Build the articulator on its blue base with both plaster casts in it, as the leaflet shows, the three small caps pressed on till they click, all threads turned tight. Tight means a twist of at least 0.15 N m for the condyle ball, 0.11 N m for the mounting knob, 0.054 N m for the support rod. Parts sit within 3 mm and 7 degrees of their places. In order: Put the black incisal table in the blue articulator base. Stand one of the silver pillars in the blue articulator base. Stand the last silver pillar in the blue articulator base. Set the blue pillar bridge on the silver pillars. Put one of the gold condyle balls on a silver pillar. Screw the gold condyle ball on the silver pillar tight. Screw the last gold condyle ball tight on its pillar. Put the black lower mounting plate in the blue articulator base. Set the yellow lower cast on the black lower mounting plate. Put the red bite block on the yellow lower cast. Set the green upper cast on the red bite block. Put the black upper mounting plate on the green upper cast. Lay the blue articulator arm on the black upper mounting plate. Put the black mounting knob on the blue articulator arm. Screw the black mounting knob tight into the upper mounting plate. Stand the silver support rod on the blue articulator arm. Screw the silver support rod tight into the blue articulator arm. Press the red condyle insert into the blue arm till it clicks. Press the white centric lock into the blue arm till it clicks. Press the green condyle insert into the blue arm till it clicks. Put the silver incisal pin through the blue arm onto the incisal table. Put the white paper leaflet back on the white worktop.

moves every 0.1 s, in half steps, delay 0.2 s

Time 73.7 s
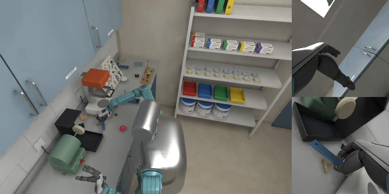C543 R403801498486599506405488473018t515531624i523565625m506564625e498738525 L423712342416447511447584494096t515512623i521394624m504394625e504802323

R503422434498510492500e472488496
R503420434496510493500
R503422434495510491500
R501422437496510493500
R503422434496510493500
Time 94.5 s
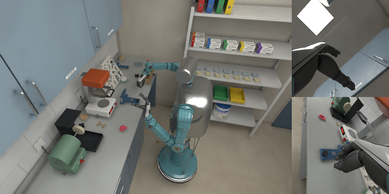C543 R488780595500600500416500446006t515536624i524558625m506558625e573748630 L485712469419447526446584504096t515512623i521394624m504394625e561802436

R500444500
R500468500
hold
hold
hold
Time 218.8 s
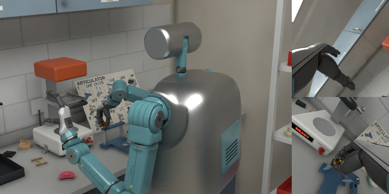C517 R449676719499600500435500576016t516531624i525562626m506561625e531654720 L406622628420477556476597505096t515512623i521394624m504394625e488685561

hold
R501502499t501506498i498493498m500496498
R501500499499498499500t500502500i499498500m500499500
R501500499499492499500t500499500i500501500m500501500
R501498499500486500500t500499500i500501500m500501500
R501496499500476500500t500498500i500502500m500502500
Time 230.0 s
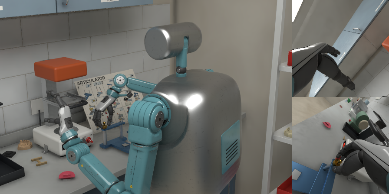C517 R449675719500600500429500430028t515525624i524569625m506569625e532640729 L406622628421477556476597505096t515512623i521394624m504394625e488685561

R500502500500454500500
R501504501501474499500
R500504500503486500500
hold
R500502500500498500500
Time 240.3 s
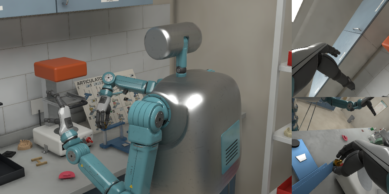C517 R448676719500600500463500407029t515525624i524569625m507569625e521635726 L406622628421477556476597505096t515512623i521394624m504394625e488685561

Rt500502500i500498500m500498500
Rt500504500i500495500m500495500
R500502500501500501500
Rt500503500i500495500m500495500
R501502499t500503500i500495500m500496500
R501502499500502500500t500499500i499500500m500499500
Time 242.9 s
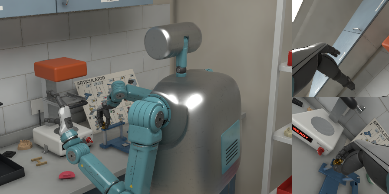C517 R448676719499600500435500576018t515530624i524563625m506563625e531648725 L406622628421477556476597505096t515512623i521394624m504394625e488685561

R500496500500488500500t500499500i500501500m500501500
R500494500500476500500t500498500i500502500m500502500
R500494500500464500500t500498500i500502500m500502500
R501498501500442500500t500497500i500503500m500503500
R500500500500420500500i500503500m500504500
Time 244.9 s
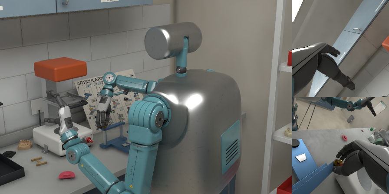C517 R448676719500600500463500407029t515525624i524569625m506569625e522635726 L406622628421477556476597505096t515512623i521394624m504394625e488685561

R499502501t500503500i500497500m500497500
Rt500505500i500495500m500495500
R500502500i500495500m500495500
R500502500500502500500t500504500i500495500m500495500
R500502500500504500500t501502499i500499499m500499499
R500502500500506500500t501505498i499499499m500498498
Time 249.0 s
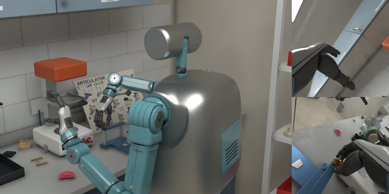C517 R448675719500600500451500413029t515525624i524569625m506569625e526636728 L406622628420477556476597505096t515512623i521394624m504394625e488685561

R500504500501486499500
hold
hold
hold
R501502501t500502500i500498500m500497500
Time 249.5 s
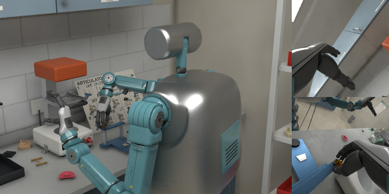C517 R448676719500600500463500407029t515525624i524569625m506569625e521634726 L406622628421477556476597505096t515512623i521394624m504394625e488685561

Rt500504500i500495500m500495500
Rt500504500m500495500
R500502500500502500500t500504500i500495500m500495500
R500502500500504500500t500499500i499500500m501500500
R500500500500506500500t500503499i499499499m500499499
R500500500500510500500t501508498i499497499m500498498
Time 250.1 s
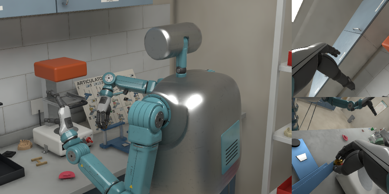C517 R448676719500600500462500407020t515528624i524563625m506563625e522635727 L406622628421477556476597505096t515512623i521394624m504394625e488685561

R500500500499522501500m500497498
R500500500500554500500t501508498i500496499m500496499e555514523
R500500500500586500500
R503500500500600500500t501508498
R503500500499600501500i499496499
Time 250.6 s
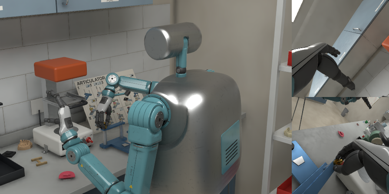C517 R448676719501600501436501423018t515530624i524563625m506563624e533638731 L406622628421477556476597505096t515512623i521394624m504394625e488685561

R501500499499600501500
R501500499500600500500t502508498
R500502500500602500500
R500502500501604501500
R500500500501606501500
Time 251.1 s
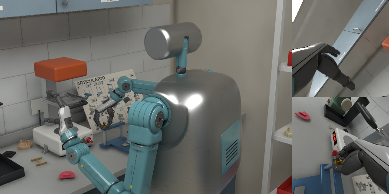C517 R449676719501600500400501506018t514530624i524563625m506563625e542641733 L406622628421477556476597505096t515512623i521394624m504394625e488685561

R500500500500604500500
R500500500501572499500
R500500500501530499500
Rt501506499
Rt501504499i500497499m500497499
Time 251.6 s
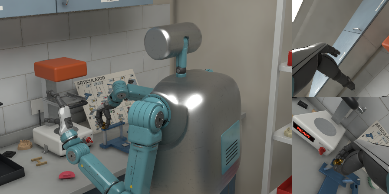C517 R448676719499600500435500576018t515530624i524563625m506563625e532646726 L406622628420477556476597505096t515512623i521394624m504394625e488685561

hold
Rt501502500i500499500m500499500
Rt500501500i500501500m500501500
R500498500500494500500t500499500
R500496500500488500500t500499500i499502500m500502500
R500496500500478500500t500498500i499503500m500503500
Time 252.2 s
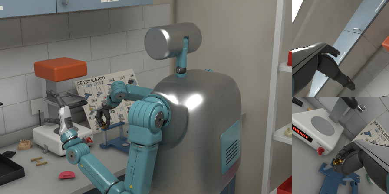C517 R448676719500600500434500575020t515529624i524564625m507564625e532646726 L406622628421477556476597505096t515512623i521394624m504394625e488685561

R500494500500468500500t500497500i500503500m500503500
R501496501500446500500m500503500
R501498501500424500500i500502500
R501500501500414500500
R500500500500410500500t500499500i500501500
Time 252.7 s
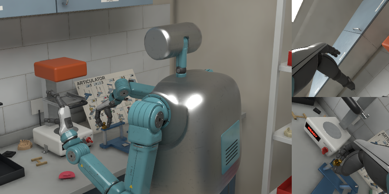C517 R449675719500600500409500542027t515526624i524568625m507568625e539643731 L406622628421477556476597505096t515512623i521394624m504394625e488685561

R499500501499410501500
R499500501497410500500
R500500503499410499500
R499498501500410500500
R499498499499410501500
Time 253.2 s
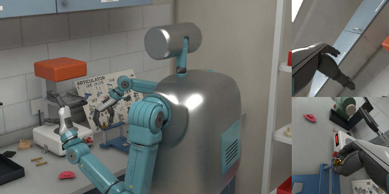C517 R449675719501600500408501460029t515525624i524569625m507569625e540639733 L406622628421477556476597505096t515512623i521394624m504394625e488685561

R499500499499410501500
R499500499500426500500
R500502500501448501500
R500504500501470501500
R500504500501484499500
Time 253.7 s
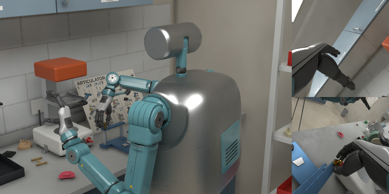C517 R448675719499600500456499410029t515525624i524569625m507569625e524635728 L406622628420477556476597505096t515512623i521394624m504394625e488685561

hold
R500502500
R501502501500500500500
hold
Rt501501500i500499500m500499500
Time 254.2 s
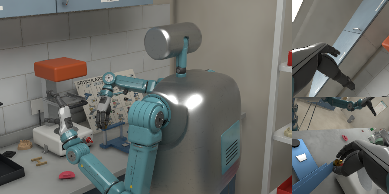C517 R448676719500600500463500407029t515525624i524569625m507569625e522634727 L406622628421477556476597505096t515512623i521394624m504394625e488685561

Rt501504500i500496500m500495500
hold
R500502500t500504500i500496500m500495500
Rt500503500i500496500m500499500
R500502500500502500500t500503500i500496500
R500500500500504500500t500502499i500500499m500498499
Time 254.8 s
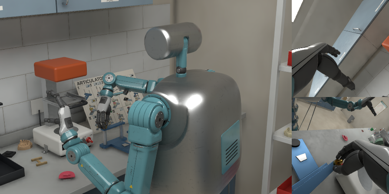C517 R448676719500600500463500407020t515529624i524564625m507564626e522634727 L406622628421477556476597505096t515512623i521394624m504394625e488685561

R500500500500510500500t500506498i500499499m500496498
R500500500500518500500
R500500500500546500500m499496499e548510522
R500500500500582500500t501505499
R501500501500598500500t501506499i499498500m500496499
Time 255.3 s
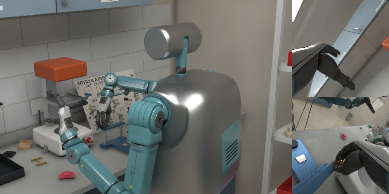C517 R448676719500600500452500412018t515530624i524563625m507564625e527636729 L406622628421477556476597505096t515512623i521394624m504394625e488685561

R500500500500600500500t501507499m500496499
R500502500500600500500t501507498i499496499m500494498
R500500500500600503500
R500500500500602503500m500495498
R500500500499604501500
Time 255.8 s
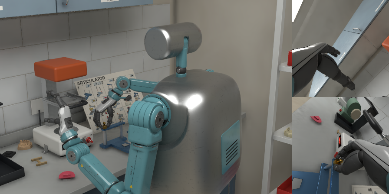C517 R449676719501600501401501483017t515531624i524563625m506563625e542639734 L406622628421477556476597505096t515512623i521394624m504394625e488685561

R500500500500606500500
R500500500500606500500
R500500500500580500500
R500500500500538500500
hold
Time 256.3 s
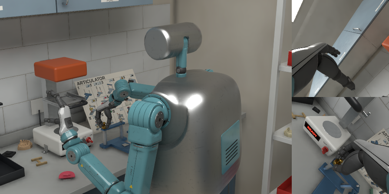C517 R448676719499600500429500570017t515531624i524563625m506563625e532645727 L406622628420477556476597505096t515512623i521394624m504394625e488685561

hold
hold
Rt500503499i500498499m500498499
R500500500500498500500t500499500i500501500m500501500
R500498500500492500500
R500496500500486500500t500499500i500502500m500502500
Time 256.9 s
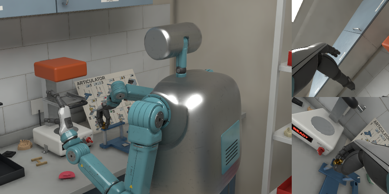C517 R448676719500600500435500576018t515530624i524563625m506563625e531645727 L406622628421477556476597505096t515512623i521394624m504394625e488685561

R501494501500476500500t500498500i500502500m500502500
R501494501500464500500t500497500i500503500m500503500
R500496500500442500500
R500500500500422500500t500498500i500502500m500502500
R501500501500412500500i500502500m500502500
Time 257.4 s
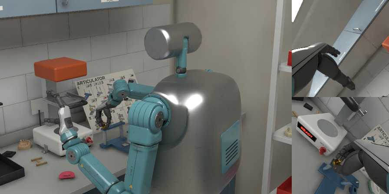C517 R448675719500600500419500559024t515527624i524566625m506567625e537643730 L406622628421477556476597505096t515512623i521394624m504394625e488685561

R501500501500410500500t500498500
R500498500499410501500
R499498501497410500500t500499501
R499500501499410499500
R497500500500410500500
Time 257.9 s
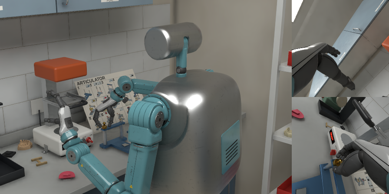C517 R449675719500600501402500481029t515525624i524569625m506569625e541638734 L406622628421477556476597505096t515512623i521394624m504394625e488685561

R500500500499410501500
R500498500499412501500
R499500499501430501500
R499502499501452501500
R500504500501472499500
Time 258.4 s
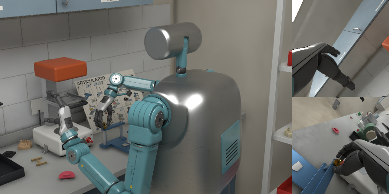C517 R448675719499600499446499416029t515525625i524569625m506569625e526635729 L406622628420477556476597505096t515512623i521394624m504394625e488685561

R500504500501486499500
R500504500
hold
hold
hold
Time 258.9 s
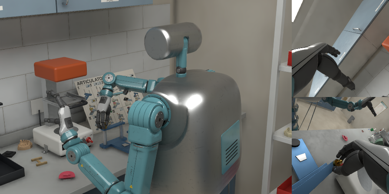C517 R448676719500600500463500407029t515525625i524569625m506569625e522633727 L406622628421477556476597505096t515512623i521394624m504394625e488685561

Rt500506500i500496501m500495500
hold
R500500500500502500500t500506500i500495500m500495500
Rt500500499i500494500m500495500
R500500500500502500500t500504498i499497499m500499499
R500500500500506500500t501508498i499497499m500498499
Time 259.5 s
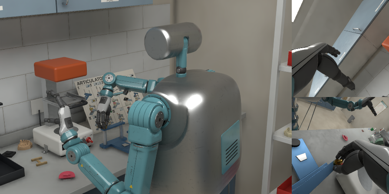C517 R448676719500600500462500407020t515529625i524564626m506564625e522634727 L406622628421477556476597505096t515512623i521394624m504394625e488685561

R500500500500512500500t501512497i499497498m500498498
R500500500500522500500m500497499
R500500500500554500500t501509498e552510523
R500500500500586500500t501507498
R500500500500598500500
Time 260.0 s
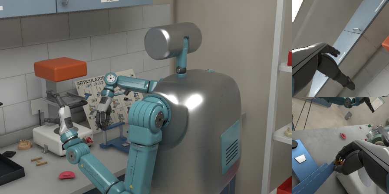C517 R448676719500600500449501414018t515530624i524563625m506564625e529635730 L406622628421477556476597505096t515512623i521394624m504394625e488685561

R500500500500600500500t502509498i499496499m500496498
R501500499499602501500t502510498i499495499e541522505
R501500499499604501500
R500500500499606501500
R497500500500606500500t501509498m500495499
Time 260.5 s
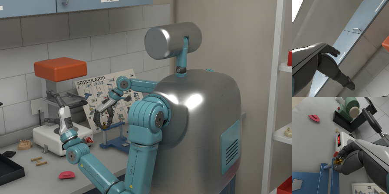C517 R449676719501600501401501488017t515531624i524563625m507564625e542640734 L406622628421477556476597505096t515512623i521394624m504394625e488685561

R497500500500606500500
R499500501500602500500e438516467
R500500500503568500500
hold
Rt502508498i499496499m499496498
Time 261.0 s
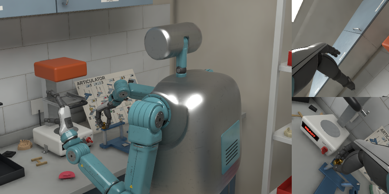C517 R448676719500600500431500573018t514531624i524563625m507564625e532645727 L406622628420477556476597505096t515512623i521394624m504394625e488685561

R501500501499500499500t502506498i500497499m499497498
hold
Rm500497499
hold
hold
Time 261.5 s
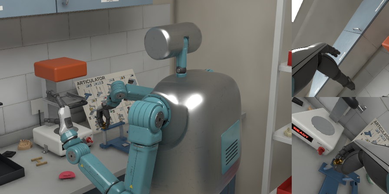C517 R448676719500600500435500576018t515530624i524563625m506564625e531645727 L406622628421477556476597505096t515512623i521394624m504394625e488685561

Rt500504499i499498499m500498499
Rt500501500i500499500m500500499
R500498500500494500500t500499500i500501500m500501500
R500496500500486500500t500498500i500502500m500502500
R500494500500476500500t500498500i500502500m500502500
R500494500500464500500t500497500i500503500m500503500
R501496501500442500500t500497500i500503500
R501500501500422500500m500502500e548478528
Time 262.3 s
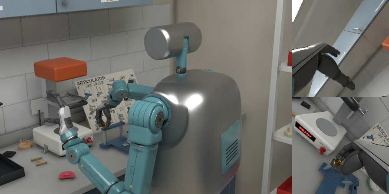C517 R448675719501600500423500563024t515527624i525566625m506566625e534644729 L406622628421477556476597505096t515512623i521394624m504394625e488685561

R501500501499412501500t500498500
R499500501497410500500i499501500
R499500501497410500500m500501501
R499498501499410501500
R499498501499410501500
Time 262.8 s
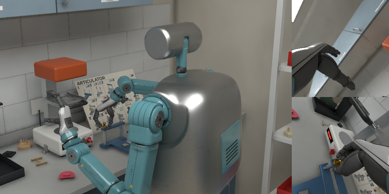C517 R449675719501600500401501490029t515525624i524569625m506569625e542638734 L406622628421477556476597505096t515512623i521394624m504394625e488685561

R500500500500408500500
R500500500500408500500
R499500499500414500500
R499500499500432500500
R500502500500452500500
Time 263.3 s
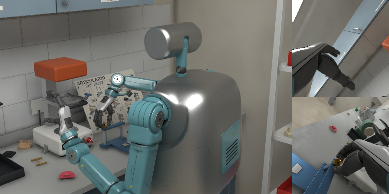C517 R448675719500600500441500419029t515525624i524569625m506569626e529635730 L406622628420477556476597505096t515512623i521394624m504394625e488685561

R500504500500472500500
R500504500500486500500
R500502500
R500502500
R500502500501500499500
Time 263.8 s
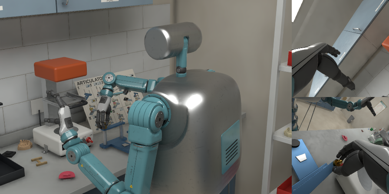C517 R448676719500600500463500407029t515525624i524569625m506569626e522633727 L406622628421477556476597505096t515512623i521394624m504394625e488685561

hold
hold
Rt500503500i500498500m500497500
Rt500505500i500496500m500494500
R500502500500502503500i500496500
Rt500504500i500495500m500494500
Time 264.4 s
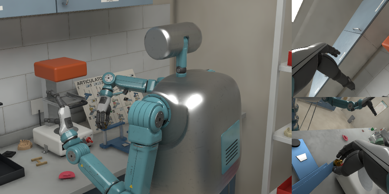C517 R448676719501600500463500407027t515526624i524568625m506568626e522633727 L406622628421477556476597505096t515512623i521394624m504394625e488685561

R500502500500502500500t500499500i500495500
R500500500500504500500t500501500i501500500m500498499
R500500500500510500500t501505498i500500499m500497498
R501500501500522500500t501510498i499498499m500496498
R501502501500556500500t501510497m500495498
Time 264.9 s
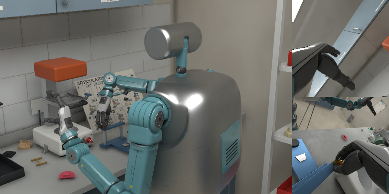C517 R448676719499600500460500408020t515528624i524563625m506563626e524634728 L406622628421477556476597505096t515512623i521394624m504394625e488685561

R501500501500588500500t501510498i499497499
R503500500500600500500i500496499m500494498e578510528
R501500499500600500500
R501502499499598501500t501508498e541522505
R501500499499600501500
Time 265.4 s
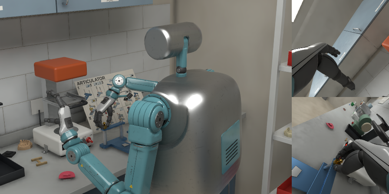C517 R448676719501600501412501453017t515531624i524563625m506563626e540637734 L406622628421477556476597505096t515512623i521394624m504394625e488685561

R501500499500602500500
R499500499500604500500
R500500500500606500500
R500500500500604500500
R500500500503572500500e452508475
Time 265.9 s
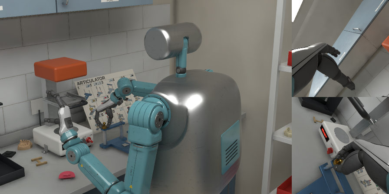C517 R448676719500600499410500543017t514531624i524563625m507563626e537644730 L406622628421477556476597505096t515512623i521394624m504394625e488685561

R501500499503530500500
Rt502507498m500495498
R500500500t502505499i499497499
Rt502504499m500496498
Rt500502500i500499500m500498500
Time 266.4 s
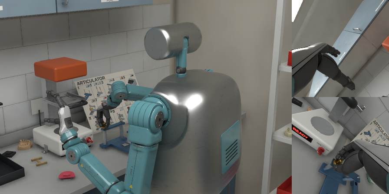C517 R448676719499600500436499577017t515531624i524563625m507563626e531645727 L406622629421477556476597505096t515512623i521394624m504394625e488685561

R500500500500498500500t499500500i500501500m500501500
R501498499500494500500t499499500i500501500m500501500
R501496499500488500500t500499500i500502500m500502500
R500496500500480500500t500498500i500502500m500502500
R500494500500468500500t500496500i500504500m500504500
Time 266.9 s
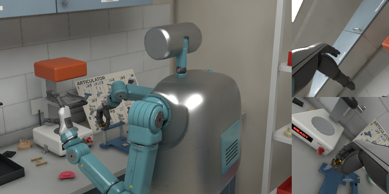C517 R448676719499600500433499574020t515529624i525565625m507565626e532645727 L406622628421477556476597505096t515512623i521394624m504394625e488685561

R500496500500446500500i500503500
R500498500500424500500m500503500
R501500501499412499500m500501499
R500500503500410500500
R500500503499410501500t501499500i499501500
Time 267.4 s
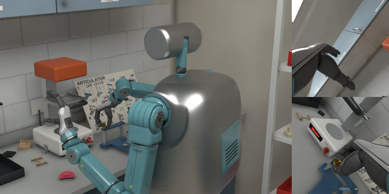C517 R449675719500600500406500534028t515526624i525568625m507569626e541641733 L406622628421477556476597505096t515512623i521394624m504394625e488685561

R500498503499410501500
R499498501500410500500
R497500500500410500500
R499500501500410500500
R500498500500410500500
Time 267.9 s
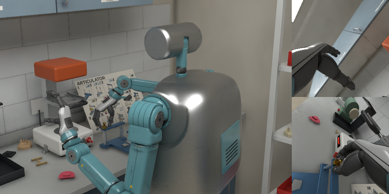C517 R449675719500600501412501453029t515525624i524569625m507569625e537637733 L406622628421477556476597505096t515512623i521394624m504394625e488685561

R500500500500426500500
R499502499500450500500
R500504500500470500500
R500504500500484500500
R500504500501492499500
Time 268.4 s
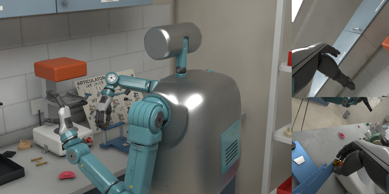C517 R448675719500600500458499409029t515525624i524569625m507569625e523634728 L406622628420477556476597505096t515512623i521394624m504394625e488685561

hold
hold
hold
R501502501500502500500t500504500i500496500m500496500
Rt500505500m500495500
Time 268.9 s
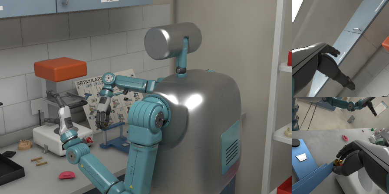C517 R448676719500600500463500407029t515525624i524569625m507569625e522633727 L406622628421477556476597505096t515512623i521394624m504394625e488685561

R500502500500502500500t500505500i500496500m500495500
Rt500504500i500496500m500495500
R500500500500504500500t500499500i500496500
R500500500500506500500t500502499i500501500m500499500
R500502500500510500500t500507498i500500499m500498498
